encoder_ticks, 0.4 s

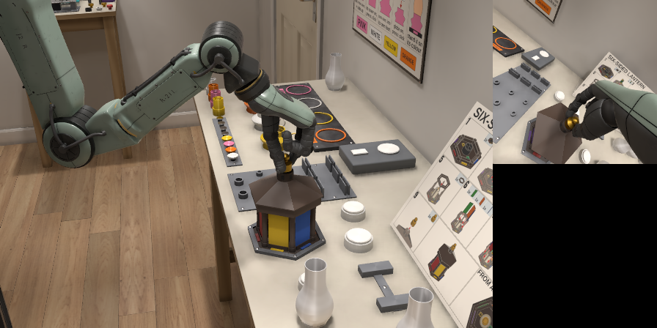R joints 36 6 122 10 -95 -17, 496 -233 1026, -5 -1 -100, 96 -27 -5, 0, tips 5 45 148, 35 70 150, 8 54 84, -14 49 74. Torso joints 767. Base. Camera 20 -1108 1556, 36 80 -47, 90 -43 -3
2453,2119,3435,2166,967,1860,0,5,45,148,35,70,150,8,54,84,-14,49,74,767,0,0,2048

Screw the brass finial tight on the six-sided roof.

2453,2118,3435,2166,967,1860,0,18,48,146,27,65,147,8,54,83,-14,50,74,767,0,0,2048
